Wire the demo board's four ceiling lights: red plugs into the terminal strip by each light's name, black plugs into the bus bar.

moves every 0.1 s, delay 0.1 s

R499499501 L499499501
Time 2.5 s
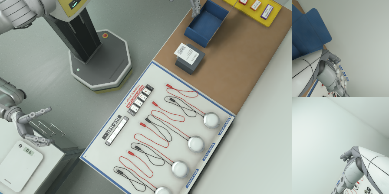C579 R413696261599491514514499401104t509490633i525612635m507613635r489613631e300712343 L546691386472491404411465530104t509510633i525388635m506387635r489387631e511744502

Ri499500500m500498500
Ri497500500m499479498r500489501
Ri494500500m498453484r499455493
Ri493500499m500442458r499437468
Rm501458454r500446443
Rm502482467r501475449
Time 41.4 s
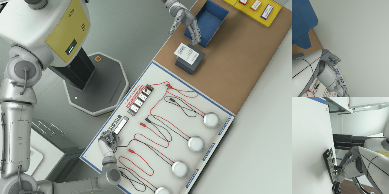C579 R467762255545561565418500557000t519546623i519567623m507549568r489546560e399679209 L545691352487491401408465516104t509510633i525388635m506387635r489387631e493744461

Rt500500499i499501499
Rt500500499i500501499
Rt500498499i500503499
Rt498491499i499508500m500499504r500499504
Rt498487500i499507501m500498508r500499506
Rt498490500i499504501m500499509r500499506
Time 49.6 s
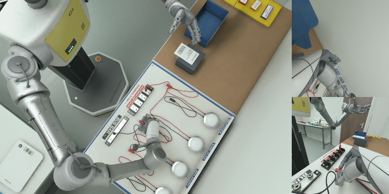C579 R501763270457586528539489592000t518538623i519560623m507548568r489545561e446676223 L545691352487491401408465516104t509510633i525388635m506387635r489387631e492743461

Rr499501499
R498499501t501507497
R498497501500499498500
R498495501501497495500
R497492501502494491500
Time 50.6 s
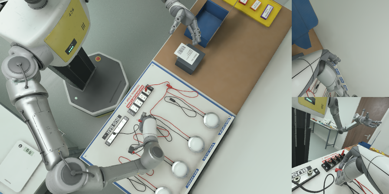C579 R500756271476594526517477596000t518538622i519561623m507548568r488546560e440673220 L545691352487491401408465516104t509510633i525388635m506387635r489387631e492743461

R494484505504490485500t501506498i501494497
R493483507504490486500e490494496
R492484509503490486500t500508497i501493496
R491486512503489485500t501506498i501494497
R489490514503489485500t500507498i501493497
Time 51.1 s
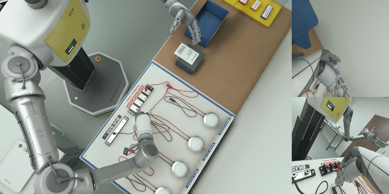C579 R498747275500595530488470595000t518538622i519561623m507548568r488546560e431669216 L545691352487491401408465516104t509510633i525388635m506387635r489387631e492743461

R488494516503490486500t501509497i502492496
R488497516503490486500t501510496i502491495
R489500515504490485500t501509497i502492496
R489504514504490485500t501510496i501491495
R490505513503490485500t501511495i501489494
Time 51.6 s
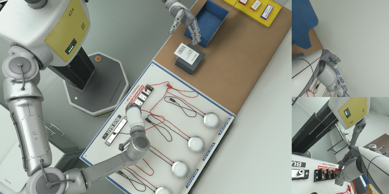C579 R493747283520591537462472588000t518538623i520561623m507548568r488546560e425672213 L545691352487491401408465516104t509510633i525388635m506387635r489387631e492743461

R491506512503490485500t501513495i501488494
R491508510503490485500t502515494i503487493
R493510507503490485500t502515494
R494511506503489486500t501512495i502489494
R496510504503490486500t501510496i500490494
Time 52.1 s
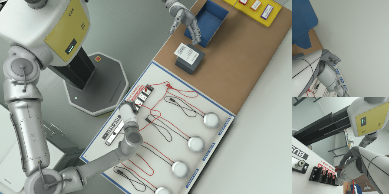C579 R490751288535581547441481578000t518539622i521561624m507548568r488546560e421678212 L545691352487491401408465516104t509510633i525388635m506387635r489387631e492743461

R497510502503490485500t500505498i499494497m500501499
R497510501503490485500t501506498
R497509500503490485500
R498508499502490486500
R499507500502492488500
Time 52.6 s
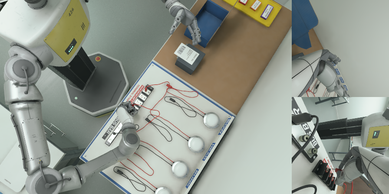C579 R489756289546567559423496564001t518538623i519561623m507549567r488546560e418685212 L545691352487491401408465516104t509510633i525388635m506387635r489387631e492743461

R499506500502494491500
R499504500501496494500
R499502500
hold
hold
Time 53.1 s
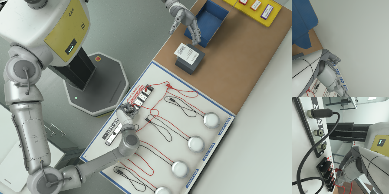C579 R489758289548559564418504558001t518538623i519561623m507549567r488546560e417689213 L545691352487491401408465516104t509510633i525388635m506387635r489387631e492743461

hold
hold
hold
R499501499501500499500e501499500
R499503498
R500505499501500500500
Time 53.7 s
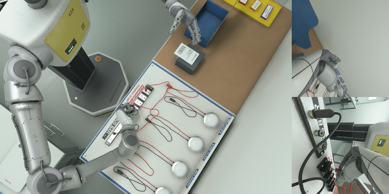C579 R489758289549559565419504558001t518538623i519561623m507549567r488546560e417689213 L545691352487491401408465516104t509510633i525388635m506387635r489387631e492743461

R499505501
R499504501
R499503500
R499502500
Rt501508497i502492496m500500501
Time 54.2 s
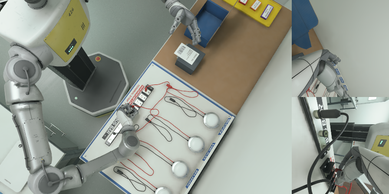C579 R489761289549558565419503558001t518538623i519561623m507549567r488546560e417691213 L545691352487491401408465516104t509510633i525388635m506387635r489387631e492743461

Rt501509496i502491495
Rt501511496i502490495
Rt501512495i502489494
Rt501514495i502487493
Rt502518492i503483490r500500501
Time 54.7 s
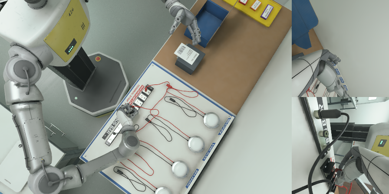C579 R489761289549558565419503558000t518538622i520561623m507549568r488546560e417691213 L545691352487491401408465516104t509510633i525388635m506387635r489387631e492743461

R500502501t504530484i506473480m500499501
R499504501t505538477i508467472
R499507500t505538477
R499508500t506539476i509466471m500500499
R499509500t505538476r500500499
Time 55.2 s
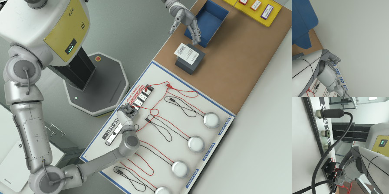C579 R489762289549558565418503558000t518539623i519561623m507548569r488546561e417692213 L545691352487491401408465516104t509510633i525388635m506387635r489387631e492743461

R499510500t506538476
R498508500t506538475i509465471
Rt506538475
R498504499t506538475
R498501499t506538475
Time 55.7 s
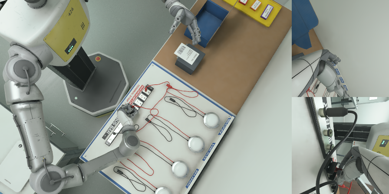C579 R490763289549558565419504558000t518540623i519562623m507548568r488546560e418693214 L545691352487491401408465516104t509510633i525388635m506387635r489387631e492743461

R498499499t506537475
R498498500t505537475
R497497500t505537475
Rt505537475
Rt505537475
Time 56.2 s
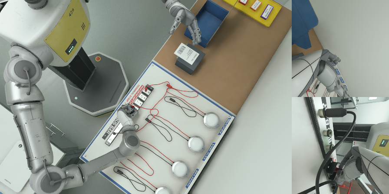C579 R490763289549559565419503558000t518541623i519562623m507548568r488546560e418692214 L545691352487491401408465516104t509510633i525388635m506387635r489387631e492743461

Rt505537475
Rt505537475
Rt505537475
Rt504529483i507471480
R498498500t501511496i502489495
Rt500499500i500501500
hold
Rt500499500i500502500
Rt500499500i500502500
Rt500497500i500504500
R499500501t499491499i499507500m500499504r500499503
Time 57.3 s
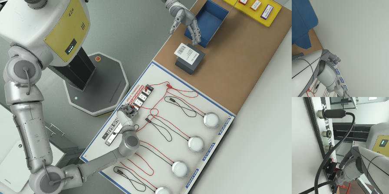C579 R489763289549558565419503558001t518539623i519564624m507548568r488546560e417692214 L545691352487491401408465516104t509510633i525388635m506387635r489387631e492743461

Ri499507500m500498507r500499506
Ri499504500m500498508r500499507
Rt500498500m499500507r501499506
Ri500499500m499501505r501499505
Rm500501504r501499504
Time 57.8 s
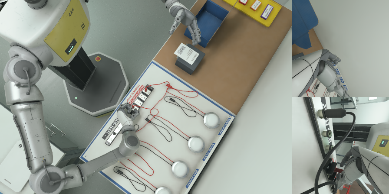C579 R489763289549558565419503558012t516530622i518571624m507546576r489545567e418692214 L545691352487491401408465516104t509510633i525388635m506387635r489387631e492743461

Rt500501500
Rm500500501
hold
R499499500
R498497498
R496496497
R495494496500501501500
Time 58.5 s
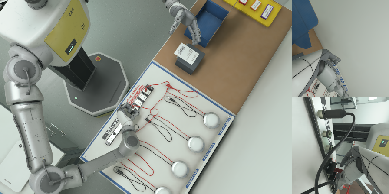C579 R489763288549559565419503558011t516531622i518570624m507547580r490544571e417692213 L545691352487491401408465516104t509510633i525388635m506387635r489387631e492743461

R495493495500503504500
R494491493499506508500
R493489493498509512500
R494486493498510515500
R495484492498510515500
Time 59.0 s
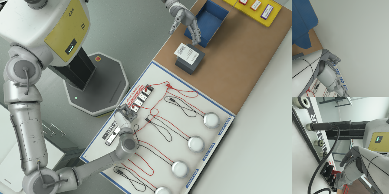C579 R486759285547565560424495565011t516531622i518570624m507547580r490544571e414687212 L545691352487491401408465516104t509510633i525388635m506387635r489387631e492743461

R497482493499510515500
R499480495499511515500
R502478496498511515500
R505479497498510515500
R509482496498510514500
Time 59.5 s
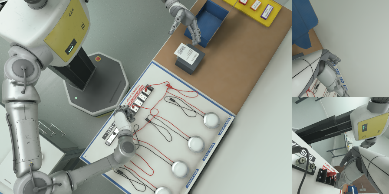C579 R485750281537579548443478579011t516531622i518570624m507547580r490544571e412678211 L545691352487491401408465516104t509510633i525388635m506387635r489387631e492743461

R513486494498511514500
R516490492498511515500
R518494491499511515500e520492504
R519497490498511514500
R518499490498510514500
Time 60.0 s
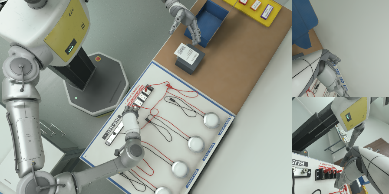C579 R493743277522589540468468589011t516531622i518570624m507547580r490544571e419672212 L545691352487491401408465516104t509510633i525388635m506387635r489387631e492743461

R518502491498510515500
R518504491498511515500
R516507492498511514500
R514510492498511514500
R511513494497511514500
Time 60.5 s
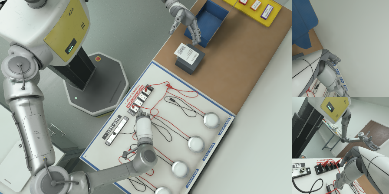C579 R502746271503594534496466594011t516531622i518570624m507547580r490544571e430671215 L545691352487491401408465516104t509510633i525388635m506387635r489387631e492743461

R509515496497510514500
R506515497498511514500
R505514498498511514500
R503514499497511514500
R502513499497511514500
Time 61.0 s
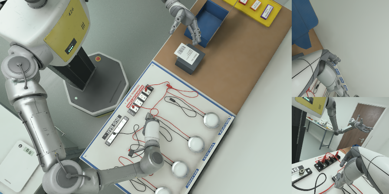C579 R506754268483593532524472593011t516531622i518570624m507547580r490544571e438674219 L545691352487491401408465516104t509510633i525388635m506387635r489387631e492743461

R503512499498511514500
R502511499498510514500
R502509500498510515500
R502508499498511515500
R501507500498510513500
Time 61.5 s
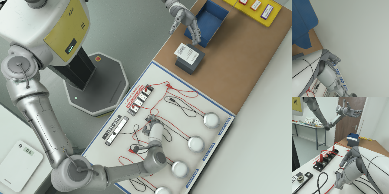C579 R507761268462586535551488585011t516531622i518570624m507547580r490544571e445677222 L545691352487491401408465516104t509510633i525388635m506387635r489387631e492743461

R501506499498509511500
R501505500499506508500
R500503500499504505500
R499501500499502503500
hold
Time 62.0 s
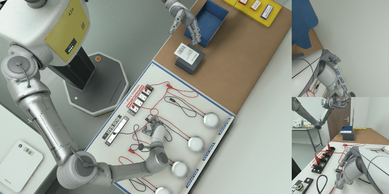C579 R508764268453579538562499579011t516531622i518570624m507547580r490544571e447678224 L545691352487491401408465516104t509510633i525388635m506387635r489387631e492743461

hold
R503503502
R508508503
R510511503500501499500
R510513503
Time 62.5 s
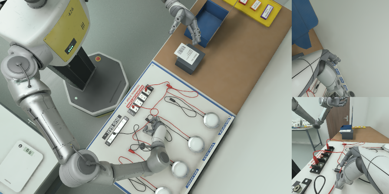C579 R510765268452579538562500578011t516531622i518570624m507547580r490544571e450680225 L545691352487491401408465516104t509510633i525388635m506387635r489387631e492743461

R504514505500501500500
R497513505500502500500
R492507506
R490502507e499497498
R492502506e499498499
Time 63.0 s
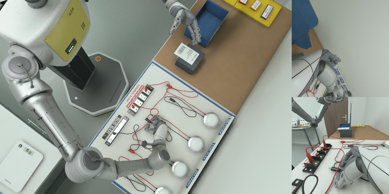C579 R511772271453579540564500577011t516531622i518570624m507547580r490544571e451685227 L545691352487491401408465516104t509510633i525388635m506387635r489387631e492743461

R494503504
R496503502t500499500
hold
Rt500498501
Ri499501501
Rt500499502i500499501
Rt500503501i500496500
hold
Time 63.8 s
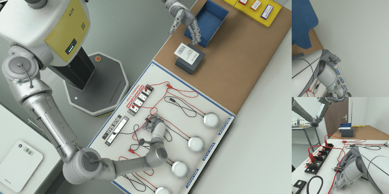C579 R510772272454579539564499577010t517532621i518569623m507547580r490544571e450683226 L545691352487491401408465516104t509510633i525388635m506387635r489387631e492743461

Rt500504500i500495500
Rt500504501i500496501
Ri500496501
Rt501503501i501495501
Rt501504500i501495500
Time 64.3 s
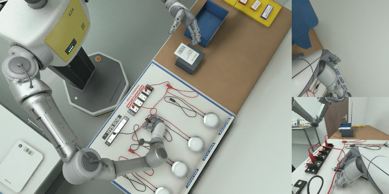C579 R509772272454579539564500577003t517536622i519564624m507547580r490544571e450683226 L545691352487491401408465516104t509510633i525388635m506387635r489387631e492743461

Rt500501500i500499499
Rt501507498i501494496m500500499r500500499
Rt501512496i502488494m500500497r500500497
Rt501515495i502485492
Rt501515495i502486493m500500496r500500497
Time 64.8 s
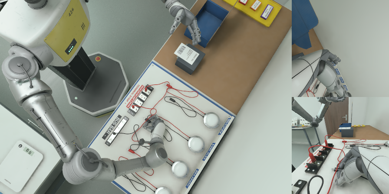C579 R509773272453579539564500577000t518537621i520561623m507547578r490544570e450684226 L545691352487491401408465516104t509510633i525388635m506387635r489387631e492743461

R500500500t501515496m500500497r500500497
R502498498500500499500t501514496m500500497r500500497
R505496495496500495500t501514495m500500497r500500497
R508495492492500490500t501512496i502488494m500500497r500500497
R510494491489500487500t500507498i501493497m500500497r500501497
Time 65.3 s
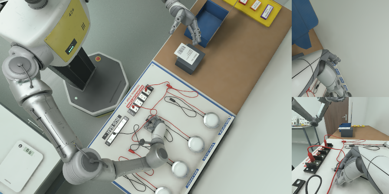C579 R511772271456581537564500577000t518538622i519561623m507547573r490544565e450682226 L545691352487491401408465516104t509510633i525388635m506387635r489387631e492743461

R509493491488500486500t500506498i501494497m500500497r499501497
R508491492488500486500t500506498m500500497
R507491493489500486500t500506498m500501498r500501498
R504487496490500487500t500506498
R501483499491500489500
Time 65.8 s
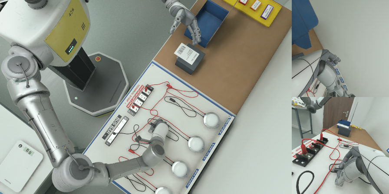C579 R517769266478596518564500577000t518538622i519561624m507547569r489545561e444673222 L545691352487491401408465516104t509510633i525388635m506387635r489387631e492743461

R499479500493500492500
R497479501495500494500t501508497i502492496m500501499r499501500
R498487502t500507498i501493497
Rt500506498
hold
